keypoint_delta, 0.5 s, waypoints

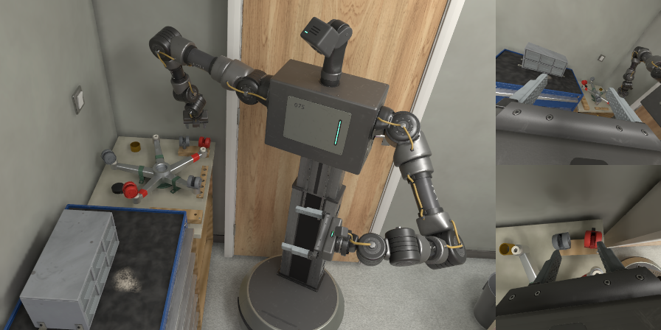R -193 1175 1668, -6 87 50, 99 0 12, 67. L 162 878 782, -92 7 38, 36 -23 90, 110. Base. Camera 1360, 3 64 76, 100 -4 0

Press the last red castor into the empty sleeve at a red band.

R514587533540498529538497475 L500500500
